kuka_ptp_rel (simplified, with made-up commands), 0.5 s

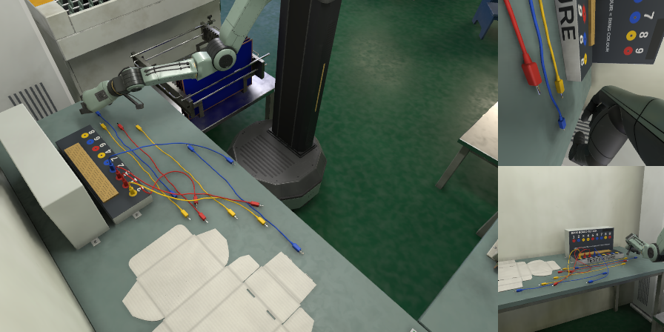R joints 15 28 68 -38 -46 -20, 753 -314 811, 1 -79 -61, 100 1 0, 13, tips 23 34 129, 23 79 130, 8 52 89, -13 48 80. Torso joints 595. Base. Camera 999 916 1761, -41 -48 -78, -76 66 0

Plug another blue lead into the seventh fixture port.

PTP_REL {A1 0.31, A2 0.12, A3 -4.52, A4 -2.18, A5 3.88, A6 3.14}
GRIP(9.3)
SET_thumb({thumb_x -0.1, thumb_y 2.6, thumb_z -0.2})
SET_index({index_x 0.2, index_y -3.7, index_z -0.1})
SET_middle({middle_x 0.0, middle_y 0.1, middle_z 1.0})
